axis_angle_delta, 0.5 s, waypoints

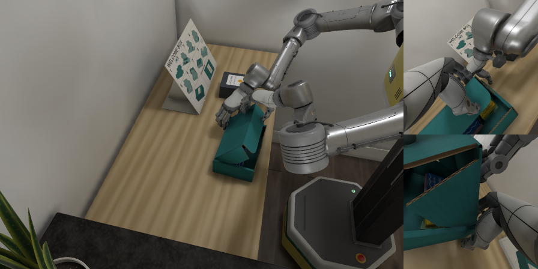R 646 -22 838, 8 9 -99, 66 74 12, 65, tips 12 11 134, 25 91 136, 7 92 135, -12 92 131. L 551 16 957, 16 -7 -98, -90 39 -17, 58, tips 12 -13 134, 25 -88 135, 7 -86 135, -11 -87 131. Base. Camera 567 902 1806, 15 -64 -75, -97 -22 0

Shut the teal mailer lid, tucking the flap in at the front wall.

right position: 0.0 0.0 0.0; gripper: 6.5; thumb: 0.0 0.0 0.0; index: 0.0 0.0 0.0; middle: 0.0 0.0 0.0; ring: 0.0 0.0 0.0
left position: 0.2 0.0 -5.3; rotation: -0.37 -0.43 -0.82 0.1; gripper: 4.6; thumb: 0.0 -0.5 0.0; index: -0.1 0.1 0.0; middle: 0.0 0.0 0.0; ring: 0.0 0.2 0.0
base: 0.0 0.0 0.0
